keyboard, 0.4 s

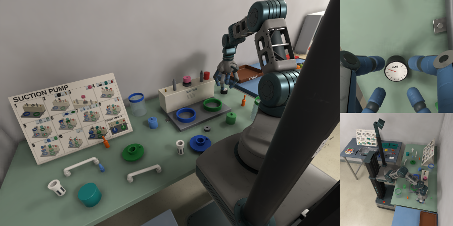R 305 477 909, 0 100 0, -84 0 54, 56, tips 0 -37 157, 38 0 157, 0 38 157, -38 0 157. Base. Camera 534, -5 59 81, 100 9 0

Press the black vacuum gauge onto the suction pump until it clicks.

> f25 w1 x13 thumb 0 6 0 index -5 0 0 middle 0 -5 0 ring 4 0 0
